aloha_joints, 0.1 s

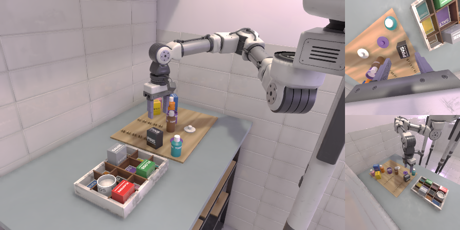R joints 51 103 -90 119 102 -83 -105, 661 66 165, 0 1 -100, 14 99 1, 64. Torso joints 658. Base. Camera 140 711 562, 52 -74 -44, -80 -60 6
[0.895, 1.804, -1.570, 2.071, 1.775, -1.454, -1.832, 0.59, 0.658, 0.000, 0.000, 0.000]

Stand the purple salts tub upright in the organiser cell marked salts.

[0.986, 1.792, -1.582, 2.019, 1.761, -1.466, -1.922, 0.59, 0.657, 0.000, 0.000, 0.000]
